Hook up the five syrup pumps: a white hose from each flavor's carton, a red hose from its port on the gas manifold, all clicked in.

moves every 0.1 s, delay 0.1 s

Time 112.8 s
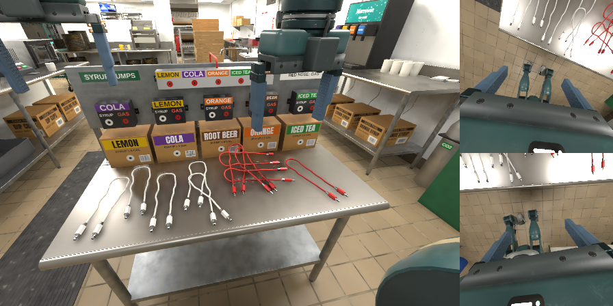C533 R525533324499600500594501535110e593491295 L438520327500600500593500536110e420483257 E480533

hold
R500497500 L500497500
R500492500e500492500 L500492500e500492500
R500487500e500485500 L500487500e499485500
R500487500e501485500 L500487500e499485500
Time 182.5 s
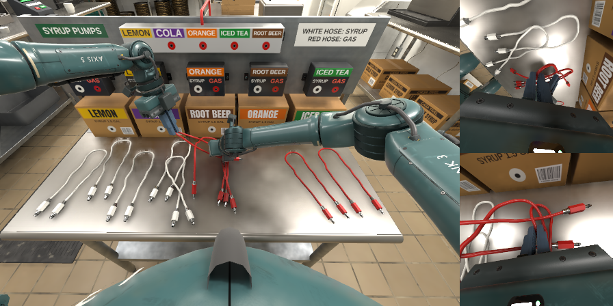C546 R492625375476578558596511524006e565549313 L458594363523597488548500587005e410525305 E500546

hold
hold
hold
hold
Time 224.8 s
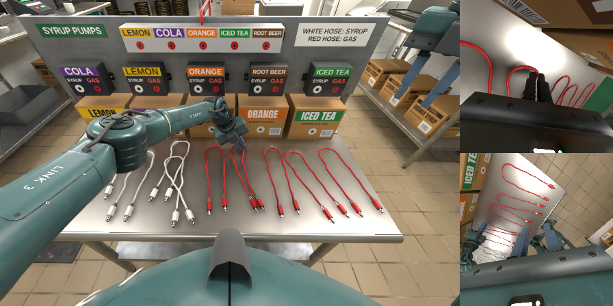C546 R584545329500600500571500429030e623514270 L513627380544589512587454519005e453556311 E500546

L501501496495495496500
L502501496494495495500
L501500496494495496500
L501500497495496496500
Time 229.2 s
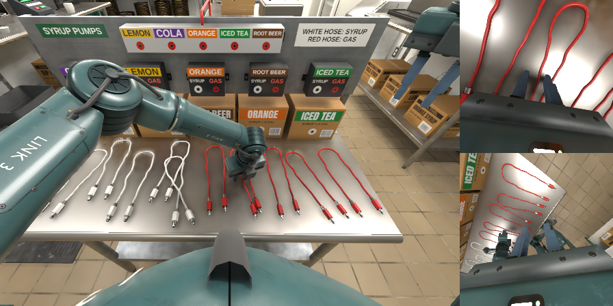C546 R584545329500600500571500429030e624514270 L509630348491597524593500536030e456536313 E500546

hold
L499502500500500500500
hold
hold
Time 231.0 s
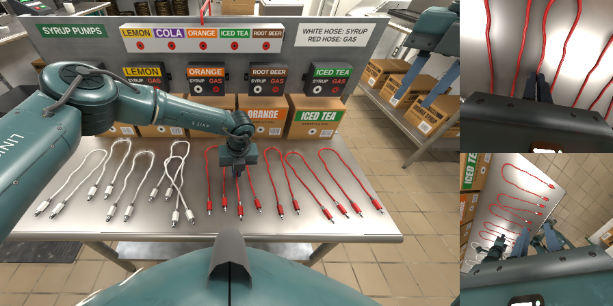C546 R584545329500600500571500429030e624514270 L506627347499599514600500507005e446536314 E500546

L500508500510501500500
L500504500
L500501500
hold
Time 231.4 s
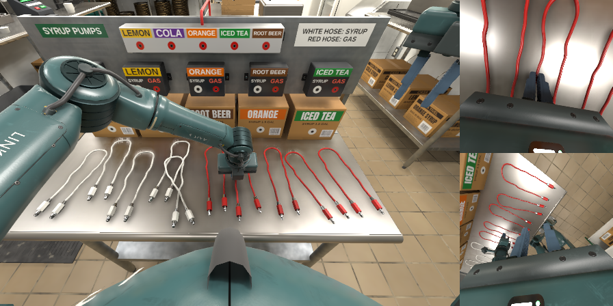C546 R584545329500600500571500429030e623514270 L506630347499597525600499505005e447535314 E500546

hold
L500500500500500500525
hold
hold
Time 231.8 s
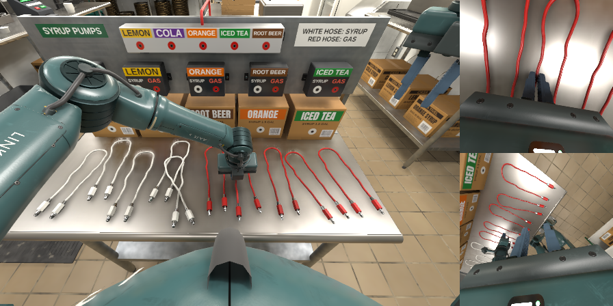C546 R584545329500600500571500429030e624514270 L506630347499597525600499505012e447535314 E500546

hold
hold
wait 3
L500497500
L500491500
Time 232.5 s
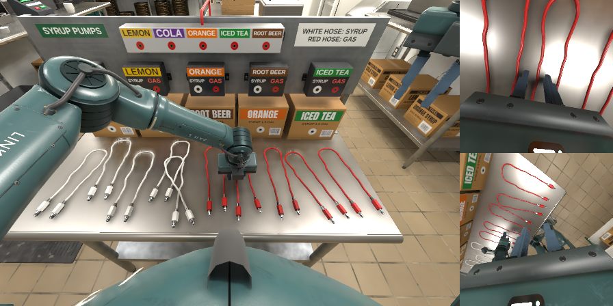C546 R584545329500600500571500429030e624514270 L506630347499597525600499505030e447534314 E500546

L500479499500499500500
L499467499501497500500
L497463496501491500500e497471496
L493469491502481501500e501473495
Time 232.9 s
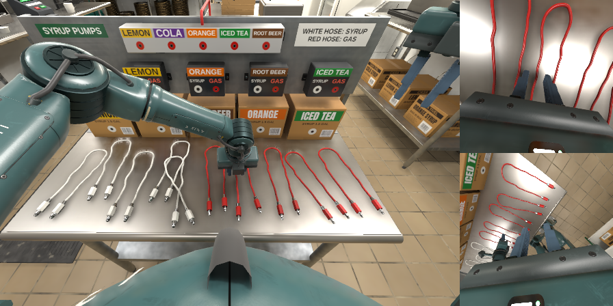C546 R584545329500600500571500429030e624514270 L505619347498597526600499509030e445525313 E500546

L490480487503471501500e504481496
L487489485503465501500e507487497
L486495485503463501500
L487497484503462502500
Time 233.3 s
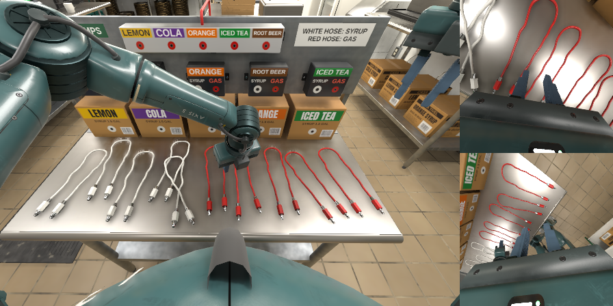C546 R584545329500600500571500429030e623514270 L501612342487596526589500545030e446520311 E500546

L488498483503461503500
L490497483502461503500
L492497484502464503500
L494498486502468502500
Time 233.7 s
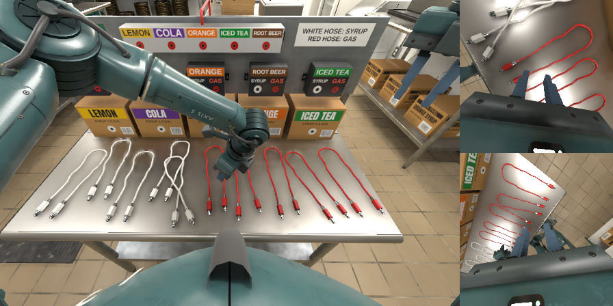C546 R584545329500600500571500429030e623514270 L496610334468594516544500590030e451518311 E500546

L496498489501475502500e506499499
L498499493500484501500
L498499493500485501500
L498499491500479502500
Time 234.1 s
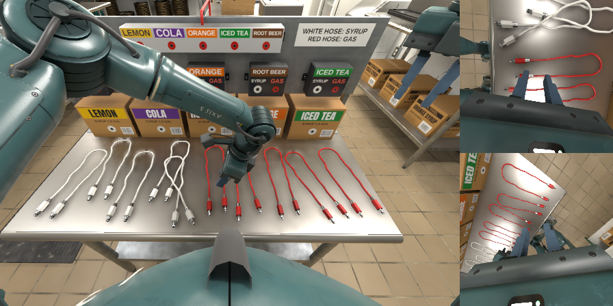C546 R584545329500600500571500429030e623514270 L494609330462592505512499599030e453519311 E500546

L498498487500471503500
L499497484499466503500
L500497483499464503500
L502497484499463503500
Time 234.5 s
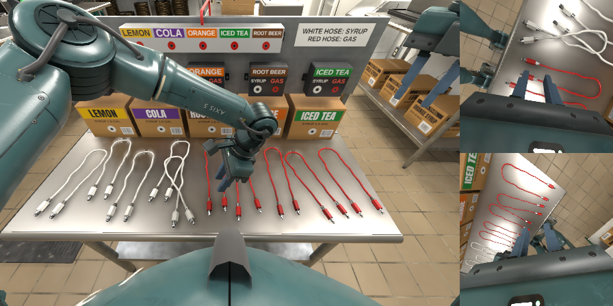C546 R584545329500600500571500429030e623514270 L493608324460591487467499595030e453520311 E500546

L503497486499469502500e497502501
L502498491499479502500e497500500
L502499493499483501500e497499500
L502499493498484501500
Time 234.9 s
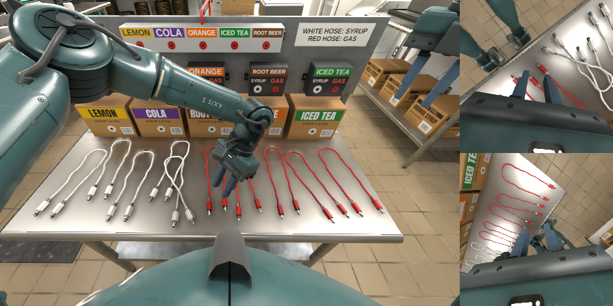C546 R584545329500600500570500429030e623514270 L495607318466589470432499573030e452521311 E500546

L504498491498479501500
L507498487498471501500
L509498484497465501500
L511497484497462501500
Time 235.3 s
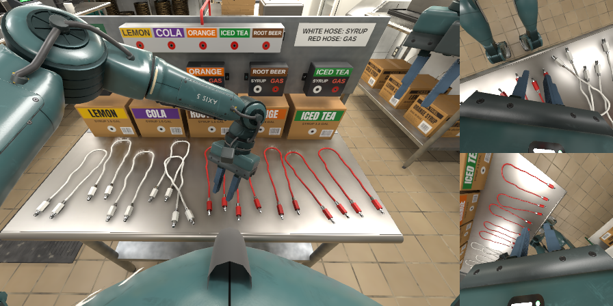C546 R584545329500600500571500429030e623514270 L497606314478587456410499543030e447521312 E500546

L512497484497462500500
L513497484496462499500
L513497485496463499500e477493497
L513497486497464499500e478489495
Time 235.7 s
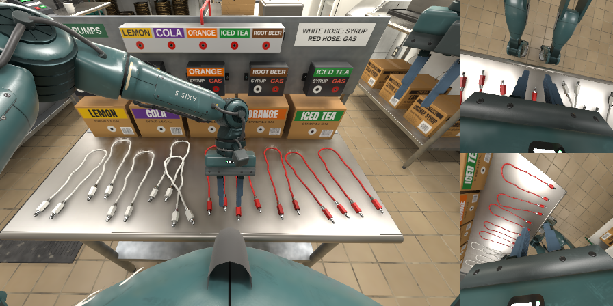C546 R584545329500600500571500429030e624514270 L502605307507584447401500486030e437519311 E500546

L512497488497469499500
L508498492498479499500
L504499496499488499500
L502499498
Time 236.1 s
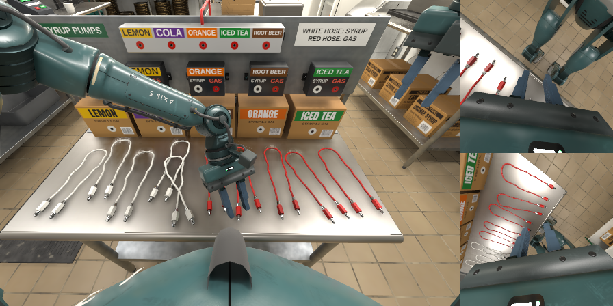C546 R584545329500600500570500429030e624514270 L507604302529583451414500449030e431516310 E500546

hold
L500500500
hold
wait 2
B502504500
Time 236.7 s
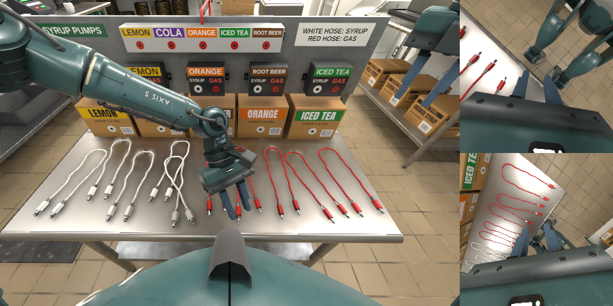C546 R584545329500600500571500429030e623514270 L507604302530582452415500447030e431516309 E500546

B504510500
B507516500
B509522500
B511527499
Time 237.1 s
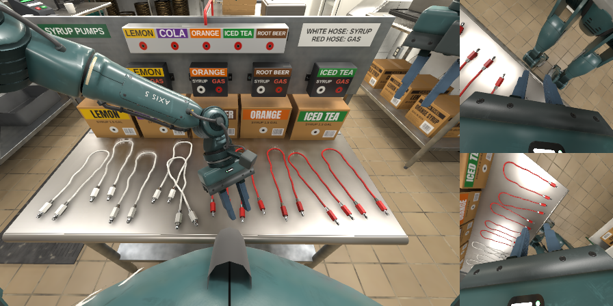C546 R584545329500600500571500429030e622514270 L507604302530582452415500447030e429516310 E500546

B512531499
B513533500
B514534500
B513533499
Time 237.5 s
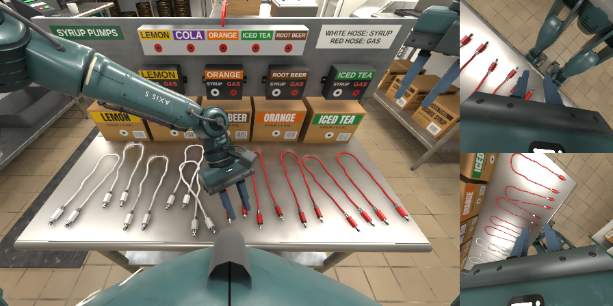C546 R584545329500600500571500429030e622514271 L507604302530582452415500447030e429516310 E500546

B512531499
B511528500
B509523500
B507518500
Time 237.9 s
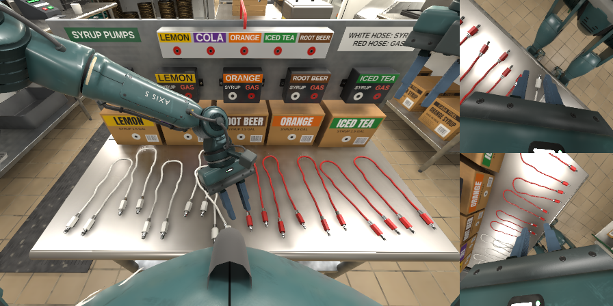C546 R584545329500600500571500429030e624514270 L507604302530582452415500447030e431516310 E500546

B505512500
hold
hold
hold
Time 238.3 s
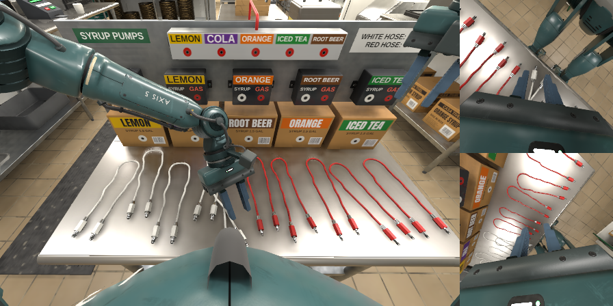C546 R584545329500600500570500429030e624514270 L507604302530582452415500447030e431516309 E500546

hold
hold
hold
hold
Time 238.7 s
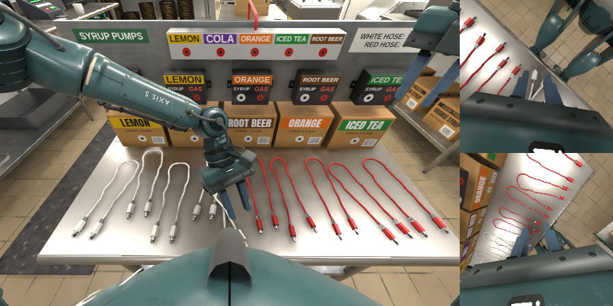C546 R584545329500600500571500429030e623514270 L507604302530582452415500447030e431516309 E500546

L500504499
L500510498
L500517496
L500521495
L500518496
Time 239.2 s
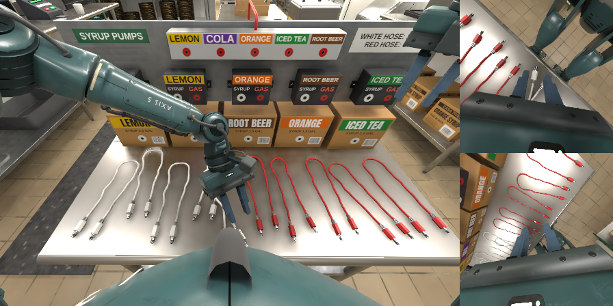C546 R584545329500600500571500429030e623514270 L507608301530582452415500447030e432518310 E500546

L500512497
L500506498
L500502499499500500500
hold
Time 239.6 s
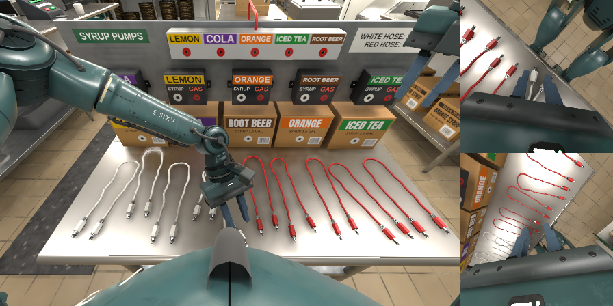C546 R584545329500600500571500429030e623514270 L507614299530582452415500447030e433522311 E500546

hold
L500505500500500499500
L501512499
L502521499499501499500
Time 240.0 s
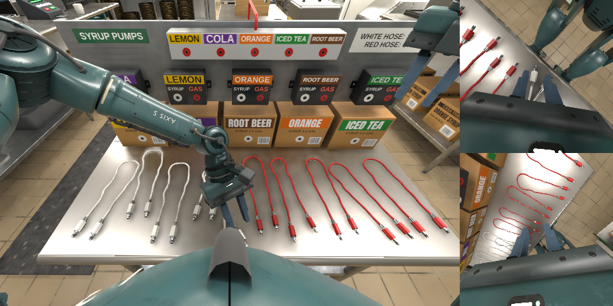C546 R584545329500600500571500429030e623514270 L507615299531582451415500447030e433524312 E500546

L503527498498502499500
L503528498498502499500
L502524499
L501518499
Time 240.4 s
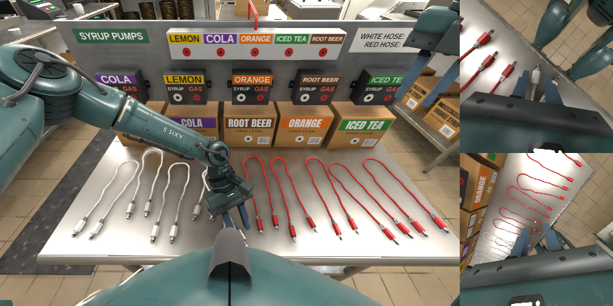C546 R584545329500600500571500429030e623514270 L508626298530580448414500449030e436534313 E500546

L501513499
hold
L500507500
hold
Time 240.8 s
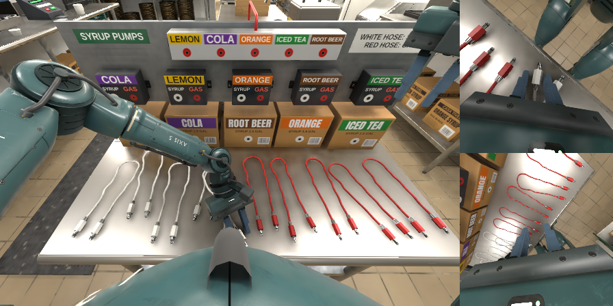C546 R584545329500600500571500429030e624514270 L508629298530580448414500450031e436536314 E500546

hold
R497504501500504499493 L500504500501500499469
R493508501501509498500 L500501500
R486515500501518497500
R479522500501526495500
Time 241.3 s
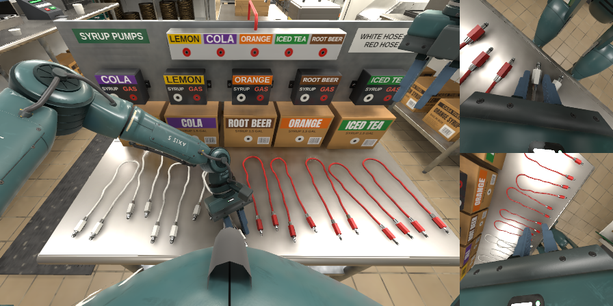C546 R582547329502600501563499422023e623514271 L508629298530580448414500450018e436536314 E500546

R474528500501532494500 L502501500
R469531499500535493500e484492520 L501499500
R469530499499535493500e480490523 L501494500
R472526499499532494500 L500486500
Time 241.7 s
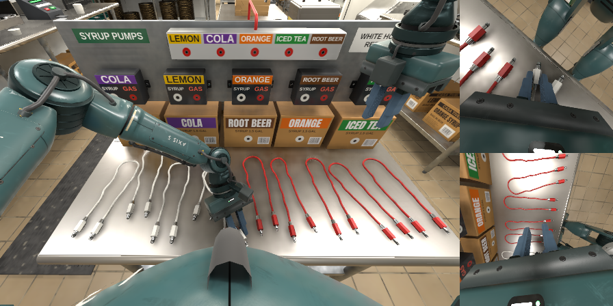C546 R569560329511599497519495402023e616510280 L508628298531580448414500450016e436535313 E500546

R479520498499524496500 L498474500
R485514499499516498500 L495467499500499501500
R489509499500511498500 L484471500500496501500
R490508499500510498500 L471480501500493500500
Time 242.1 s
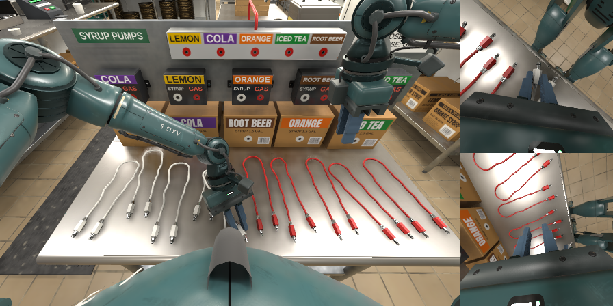C546 R561567328515598491488493401023e611510285 L507619298531580449414500449016e433528312 E500546

R484512500499515498500 L461489501500491500500e455488486
R476519499497522497500 L454494502501490501500e445499481
R470523498496527496500 L452498502501489501500e441509476
R467524498496529496500 L452498502500488501500e439515469
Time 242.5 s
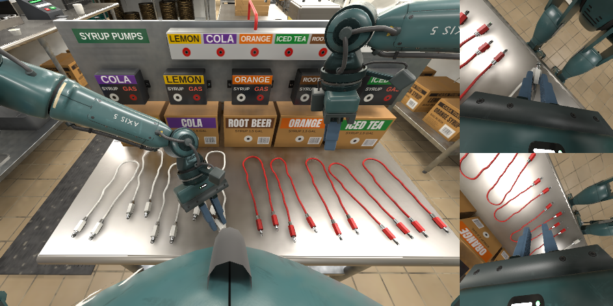C546 R552575328516597483460491409023e602510294 L489613299538581455423501436016e407524303 E500546

R473520499497524497500 L455498501500489501500e444519465
R481515499498517499500 L459498501501491501500e453519464
R487509499499511500500 L469498501501493501500e468515471
R490507499499509500500 L481499501500495500500e483508482
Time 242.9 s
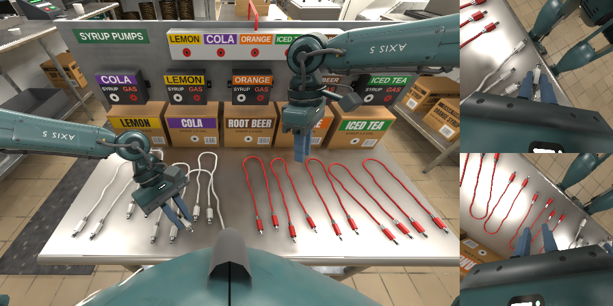C546 R542583327513596474433489427023e594513300 L470612299543582462434501425016e386531288 E500546

R485511499498513499500 L492500501e493503492
R476517499496519499500 L498500501
R465523499495527499500
R456528498494533499500
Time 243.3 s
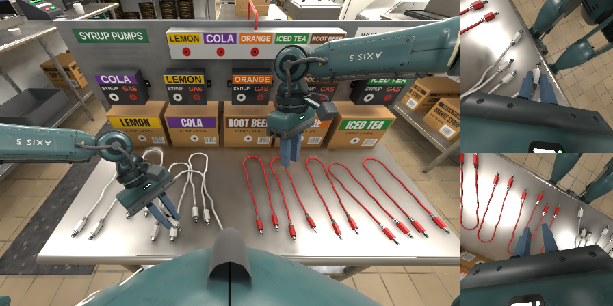C546 R533588327507594467417487446023e587516305 L467611300545582463436501423016e384532286 E500546

R451530497494535500500e474518515
R449532497494534501500e475520513
R446534498495529502500e473523512
R447534499497520502500e468524511
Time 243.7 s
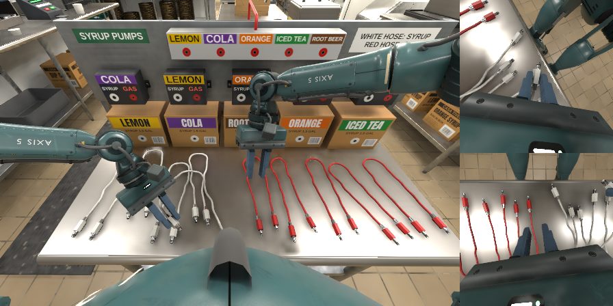C546 R511602326488590459401484495023e575526311 L467612300545582463436501423016e384532286 E500546

R453531499499511501500
R461527499500505501500
R473519500
R484511501
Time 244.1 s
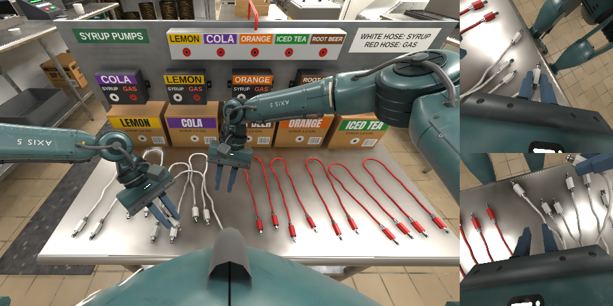C546 R492615325480589459402483510023e562535314 L467612300545582463436501423016e385532286 E500546

R492505501
R498502500500500500500
hold
hold
